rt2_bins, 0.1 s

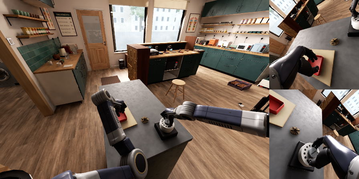R 567 -129 972, -1 -1 -100, 96 27 -1, 46, tips 15 16 124, 24 77 125, 6 77 126, -10 40 66, -21 39 60. L 546 188 1012, 0 0 -100, -97 23 0, 20, tips 15 -29 124, 24 -65 125, 6 -64 126, -10 -40 66, -22 -39 59. Base. Camera 122 14 1490, 83 15 -54, 17 -98 0

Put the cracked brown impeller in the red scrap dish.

0 129 128 128 129 126 150 133 128 128 128 128 128 128 128 128 128 128 128 128 128 128 128 128 128 128 128 128 128 201 128 128 128 128 128 128 128 128 128 128 128 128 128 128 128 128 128 128
